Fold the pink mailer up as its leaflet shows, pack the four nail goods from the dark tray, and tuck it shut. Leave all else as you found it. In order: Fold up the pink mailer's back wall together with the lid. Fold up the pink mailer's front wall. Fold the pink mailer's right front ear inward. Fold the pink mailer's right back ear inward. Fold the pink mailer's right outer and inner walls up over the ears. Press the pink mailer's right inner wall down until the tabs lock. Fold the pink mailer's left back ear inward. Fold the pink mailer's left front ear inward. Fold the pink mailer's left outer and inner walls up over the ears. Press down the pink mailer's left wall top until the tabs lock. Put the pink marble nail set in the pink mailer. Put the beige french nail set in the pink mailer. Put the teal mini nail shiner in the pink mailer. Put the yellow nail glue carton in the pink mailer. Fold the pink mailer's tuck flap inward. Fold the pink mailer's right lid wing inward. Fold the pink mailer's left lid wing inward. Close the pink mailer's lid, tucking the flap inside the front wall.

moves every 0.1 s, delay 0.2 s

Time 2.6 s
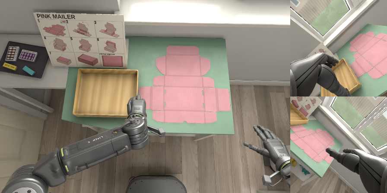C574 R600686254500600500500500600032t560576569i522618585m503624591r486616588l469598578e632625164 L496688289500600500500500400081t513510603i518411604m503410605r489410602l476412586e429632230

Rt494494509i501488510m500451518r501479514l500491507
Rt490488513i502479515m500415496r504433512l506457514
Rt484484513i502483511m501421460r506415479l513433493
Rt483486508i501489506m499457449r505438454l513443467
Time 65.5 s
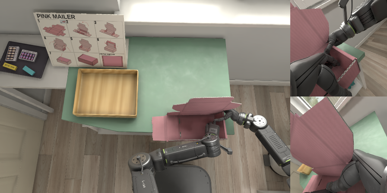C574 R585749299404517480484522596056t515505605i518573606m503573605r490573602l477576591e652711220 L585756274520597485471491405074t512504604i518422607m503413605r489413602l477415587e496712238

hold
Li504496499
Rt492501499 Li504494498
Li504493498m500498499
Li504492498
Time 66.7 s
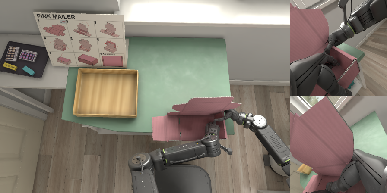C574 R585749299404517479483522596056t516504604i518573606m503573605r490573602l477576591e652711220 L585756273521597485471491405075t513504604i517422607m504412605r489413602l477415587e496712238

Li504492498m500500501
Rt493502500 Lt499499501m500504500r500502500l500501501
L500501500501503501500t499496502i503494499m500505500r500504500l500502501
L499502498501506503500i503493499m500505500
Rt494503501 L498503497501507503500i504492498
L499504495i502493498r500502500
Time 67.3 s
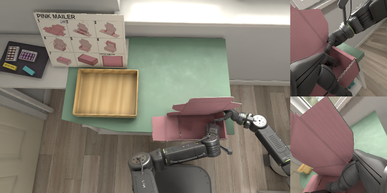C574 R585749299404517479483522596057t516504604i518573606m503573605r490573602l477576591e652711220 L585756273519597485469491405072t512503605i517421607m504417605r489416602l477417588e495712238

Rt494504500 L501504495500504501500t500493501i501499499m500502500r500505500l500504502
Rt494506500 L504504496t500494501m500501500
Rt494506500 L506503497i501501500
R496504498t494505500 L509502498
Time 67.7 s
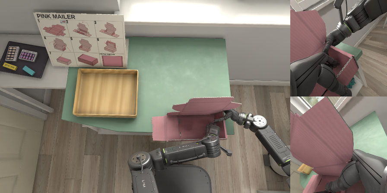C574 R585749299404517479483521596057t516504605i518573606m503573605r490573602l477576591e652711220 L585756272516597485465491407067t513499606i516420607m504419605r489421602l477420590e495712239

Rt494505500 L510501498t500497500
R496503498 L510501498t500495500i504500500m500501500
Rt494505500 L509501498t500495500e506498504
Lt500495500i505500500
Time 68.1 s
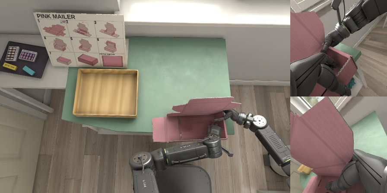C574 R585749299404517479483521596055t516505605i518573606m503573605r490573602l477576591e652711220 L587756272516598485466492406064t513497606i512422607m503419605r489422602l477421590e497712239

Lt500499500i505498500r500501500
Li505497499
Li505498499m500501500l500501500
Li505498499r500501500
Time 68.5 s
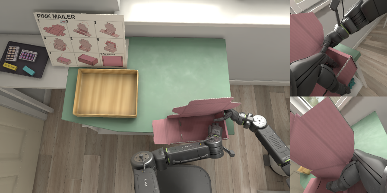C574 R584749299404517479483521596055t516505605i518573606m503573605r490573602l477576591e651711220 L587756272516598485466492406061t513495606i512423607m503420605r489422602l477421590e498712239

Rt495504500m500499500r500499500l500499500 Lt500502500i506496499m501500500
Rt496507500i500495500m500494500r500494500l500494500 L499501496500499499500t500499500i506498499m501501500
Rt497512500i500489500m500488500r500488500l499488500 L492501492501495499500i506498499
Ri500489500m500488500r500488500l499488500 L482501489503495498500i505498499
Rt496512500i500489500m500493500r500490500l500491500 L472501488505498497500i503498499
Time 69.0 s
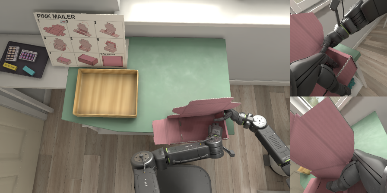C574 R584749299404517479483521596050t516507605i518571606m503569605r490570602l478571592e652711220 L587756272517598486467492406062t513497606i513424607m503420605r489423602l477422590e497712238

R497503498t495510500i500494500m500495500r500495500l500495500 L463498490507504495500t500497500i501498499m500501500
Rt495504499i500497499m500498499r500497500 L458494490509510495500t500496500i501498499
Rt497522495i499488497m500492498r500497499l500496500 L461484492511516497500t500495500i501499499m500502500
Rt499537486i499481493m501488496r500494498l500498500 L468471493512521499500t499505499i500489498m500503500r500503500l500504502e452474504
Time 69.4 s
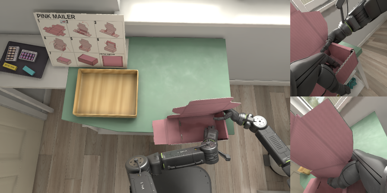C574 R585749299403517480484521596032t518514605i518559606m503560605r490560602l477560592e652711219 L579756269520598492468498405058t513494606i517426608m503421605r489423602l477422590e486712233

Rt500541481i499479492m501487496r500494498l500497500 L484460499511527504500t499503499i500494497m500505500r500504500
Rt498528486m501490497l500497500 L503452508508531508500t500502499i500499497m500505500l500503501
Rt497512495i500488496r500498500l500498500 L520458514506534511500i500505498
Rt496504500i501491498m500493499r500499500 L521471513504527509500t500494500i500499500m500503500
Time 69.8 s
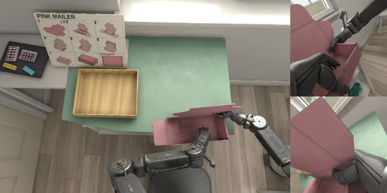C574 R584749299403517480484521597001t520537598i517549603m504552603r489556601l477558592e652711219 L570747267520598499448510415059t512495605i517421607m503425605r489426602l477425592e474704238

Rt495497502i501496500m499496500r500500501 L515485508t501474496i500509501m500507499
Rt494495503i500499500m499498500 Lt500499500i500501500m500501500
Rt494494503i500502501m499500500 L501497501t500507500i500503499m500498500l500498499
Rt494497502i500499501m500496500
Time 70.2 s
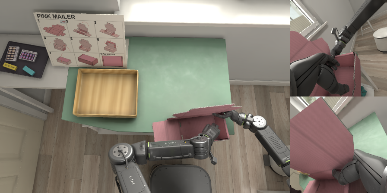C574 R584749299403517481484521597004t519533601i518548604m503551605r489556602l477556592e652711219 L576739271510599500427507432039t513481604i517427606m503431605r489427602l477428593e478697248

Rt494498501i500499501m500497500
R500500500500500500500 Ll499498499
hold
hold
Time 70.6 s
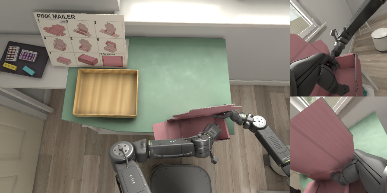C574 R584749299403517480484521596011t519526604i518548605m503551606r489556602l477556592e652711219 L576738271510599500426507433053t513493605i517427605m503428605r489427602l478429593e478697248

Rm501497499 Ll499496499
hold
Ll500498499
Rt497501500 L510499502501509502500l500498499
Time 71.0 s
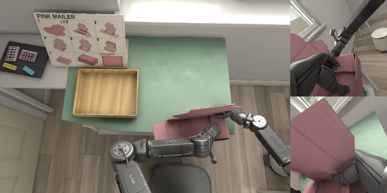C574 R584748299404518481485522596011t516525604i518548605m503550606r489556602l477556592e652711219 L576738271510599500426507433053t513493605i517427605m503428605r489427602l477429593e478697248

L523498507501520505500
Rt496500500 L535497511502531507500l499498499
L541497513502537509500
Ri500501500 L542501513502540507500
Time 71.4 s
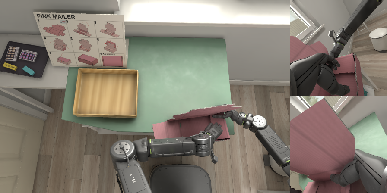C574 R584748299404518481485521596012t516524604i518548605m504550606r489556602l477556592e652711219 L579738272507600499419506442053t513493605i517427605m503428605r489427602l478429593e483694253

L541506512501540504500l499496499
L533507510501532501500
Ll500498499
Rt497501500 L509502503501509499500l500498499
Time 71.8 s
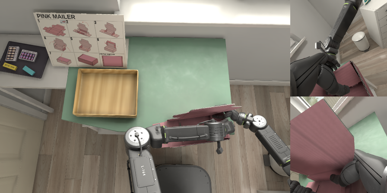C574 R584748299404518480484521596013t516523604i518549605m504550605r489556602l477556592e652711219 L592739276499600500402499480053t513493605i517427605m503428605r489427602l477428593e497686262

hold
Ll499498499
hold
Lt500499500i500502500m500501500r500501500l499496499
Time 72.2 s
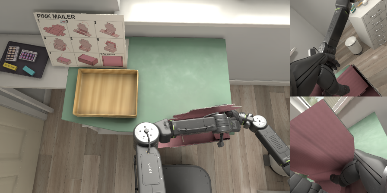C574 R584748299404518480484521596014t516523605i518549605m504550606r489556602l477556592e652711219 L595740277500600501400500492053t513493605i517427605m503428605r489427602l478429593e500685263

L500509499t500495500i500506500m500505500r500505500l499500499
L501521499l500500499
L501528499t500495500i500506500m500505500r500505500l500501499
L501528499t500496500i500505500m500505500r500505500l500499499
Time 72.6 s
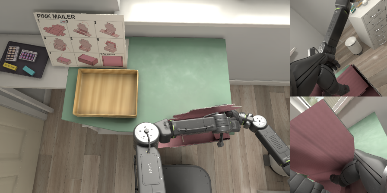C574 R584748299404518480484521596014t516522605i518549605m504550606r489556602l477556592e652711219 L596742277500600500400500492046t513490605i517432605m503431605r489431602l477430593e500686263

L500523500500500500500t500496500i500505500m500505500r500505500l499498498
L501519500t500496500i500504500m500505500r500505500l499495498
L501516500t500496500i500504500m500505500r500505500l499493498
R499500498 L501516500t500501500i500504500m500505500r500505500
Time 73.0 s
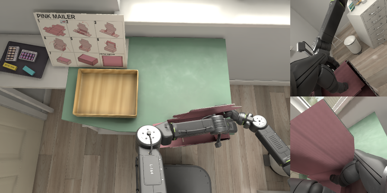C574 R584748299404518480484521596014t516522605i518549605m504550606r489556602l477556592e652711219 L596750277500600500400500492036t513486605i517438605m503437605r489436602l477430592e502690261

L501515499i500504500m500505500r500505500
R500499499 L502515500i500504500m500505500r500505500
L502512499i500504500m500505500r500505500
R500499499 L503511499i500504500m500505500r500505500
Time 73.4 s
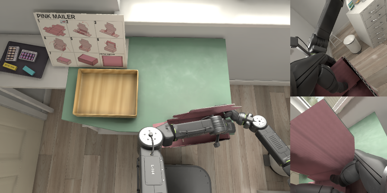C574 R584748299404518480484521596014t516523605i518549605m504550606r489556602l477556592e653711219 L597755278500600500400500492031t513487605i517443605m504443605r489442602l477424591e504692260

L502508499i500504500m500505500r500505500
L502505500i500504500m500499500r500505500
L502502500i500505500m500498500r500505500
L502500500t500496500i500501500m500501500r500504500l500501500
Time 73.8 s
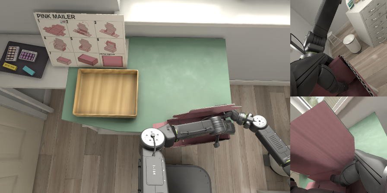C574 R584748299404517480484521596014t515523605i518549605m504550606r489556602l477556592e653711219 L598758278500600500400500492028t513488605i517447605m503447605r489448602l477424591e505693259

Lt501478496i500508497m500507498r500503499l500502501
L501498500t503462487i500516493m500512496r501505498l500503501
L501497499t505457480i499521489m500512494r501507497
L501496499t504461481i499522489r501508497e501495503
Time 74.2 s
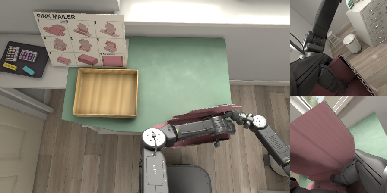C574 R584748299403517480484521596013t515523605i518549605m504550605r489556602l477556592e653711219 L598758278500600500400500492020t513482604i518449605m503450605r489451602l476426592e506693259

R499500498 L500496499t504463481i497525488m501514494r501508497
Lt504468483m501513495r501507497
Lt504472485i499523489m502513495
L499497500500500500500t504470483i498524488m502514494r500506497
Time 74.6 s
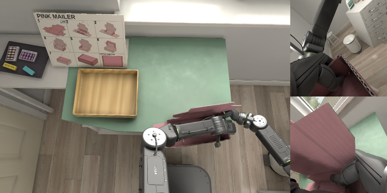C574 R584747299404518480484521596013t516523605i518549605m504550605r489556602l477556592e653710219 L599758278500600500400500492003t513470602i518454604m502454604r490454601l476427592e506692260

hold
Lt504467482i498524487m501514493
hold
hold
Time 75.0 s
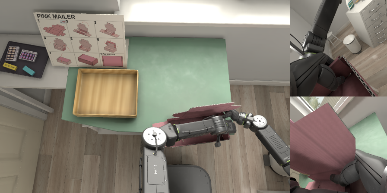C574 R584747299404518480484521596013t516524605i518549605m504550606r489556602l477556592e653710219 L599757278500600500400500493003t514472603i518456605m505456605r490456601l476427592e506692260

R500501499500502501500 L497499500500502500500
R499501500500504501500 L495500500500504500500
R499501501500507501500 L492500500500506500500
R498501502501509501500 L489500500500508500500
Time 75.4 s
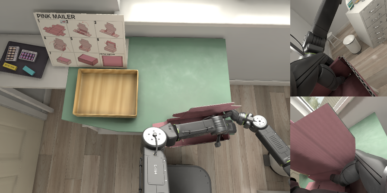C574 R584747300403517482486522597013t516524605i518549605m504550606r489556602l477556592e653711219 L598757278500600500400500494003t513472603i518456605m502456605r490456600l476428592e506692260

R498502502501509501500 L488500501500509500500
R498502502501509501500 L488500501500510500500i498524486m502514492r501504499
R498504502500508501500 L489501501500508500500
R498506501500507501500 L491501501500506500500
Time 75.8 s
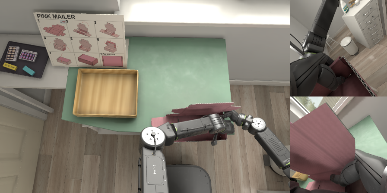C574 R583748301402517491495521598014t516523605i518549605m504550605r489556602l477556592e653711216 L596758278500600500400500504003t513472603i518456605m503456605r490456601l476428592e505691260

R498508500 L494502500
R499509499 L496502500500502501500
R499509499
hold
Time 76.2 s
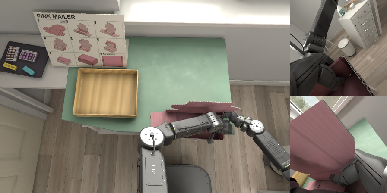C574 R583748302402517497501522598015t519522605i518549605m504550605r489556602l477556592e652712215 L594758278501600500400501509003t513472603i518456605m504456605r490456601l476427592e504691260

hold
hold
hold
Rt492502500i500502500m499501500r500502500l500501500 Lt502481493i499513494m500508496r500502499
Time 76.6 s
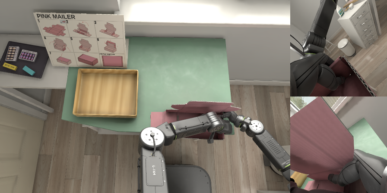C574 R583749302402518497501522597016t521521605i518549605m504550605r489556602l477556592e652712215 L594758278500600500400500510003t513472603i518456605m504457605r490456601l476427592e504691260

Rt492495500i500511501m499510501r500508501l500508501 Lt500499500i500501500m500501500r500500501
Rt494487500i500520501m500519501r500512501l499516501 Lt500501500i500499500m500499500r500499500l500499500
Rt493486500i500521500m500516500r500512500l499517500 Lt500501500i500498500m500498500r500498500l500498500
Rt492488499m500514499r500511499l500510498 Lt500501499i500498499m500498499r500498499l500497499
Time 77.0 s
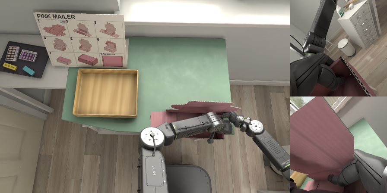C574 R583749302402519497501522597031t521515605i518559606m503559606r489563603l476565593e652712216 L594758278500600500400500510007t513474604i518455605m503455605r490456602l476427592e504691260

Rt491491499 Lt500502499i500498499m500498499r500497500l500497499
Rt490494499 Lt500508500i500489499m500489499r500489500l500493497
Rt489495499l500503499 Lt500509501i500484500m501484500r500484500
Rt488498499 Lt500506501i500487500m500487500r500489501l500493497
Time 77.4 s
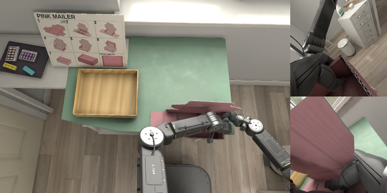C574 R583749302402518496501523597056t520504605i518573605m503572605r489573602l477572593e652712216 L593759278500600500400500509014t513477603i518450605m503451604r490451601l476424591e504691260

Rt487499499 Lt499501501i500495501m500495501l500495498
Rt486501499 Ll500497499
R500504497t486502499 L500500500i500502500l500501500
L500500500m500501500l500502501
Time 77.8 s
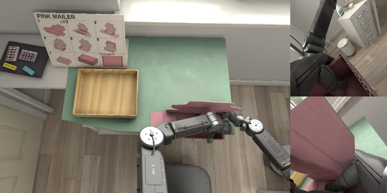C574 R583749302402518496501523597058t516502604i518573605m503573605r489574602l477573592e652712216 L593758278500600500400500509031t513482604i518438605m503439605r490439602l477419589e504691260

Rt488503498 L500499500i500501500l500503501
Rt489504498 L500494500l500503501
L500486500l500504502
Rt490504499 L500476500l500504501
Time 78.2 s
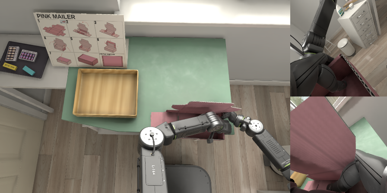C574 R583749302402518497501523597057t512503604i518573605m503573605r489574602l477574592e652712216 L593758278500600500400500509029t512481604i518440605m503440605r490440602l477422591e504691260

L500465499l500504501
L497458500500493500500
Rt491503500 L491455501500480500500l500504500
L487464500500468500500l500504500
